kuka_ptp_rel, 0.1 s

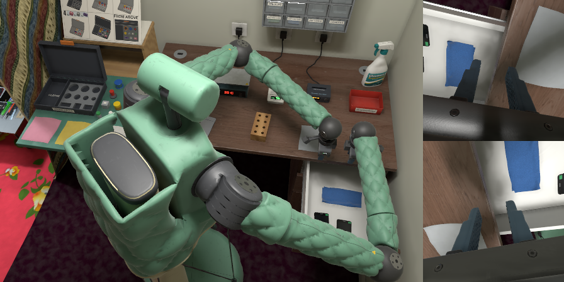R joints 48 47 -58 107 61 -89 -80, 744 -237 250, 9 8 -99, -75 -65 -12, 35. L joints 76 14 -98 100 68 -86 40, 662 -143 249, 9 8 -99, 75 65 12, 35. Torso joints 697. Base. Camera -247 -638 1673, 33 49 -81, 79 -62 -5

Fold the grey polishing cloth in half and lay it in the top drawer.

R: PTP_REL {A1 0.76, A2 -1.79, A3 -0.49, A4 -1.16, A5 -0.10, A6 -1.20, A7 0.52}
L: PTP_REL {A1 -0.14, A2 1.56, A3 0.36, A4 0.27, A5 0.59, A6 0.47, A7 -1.62}
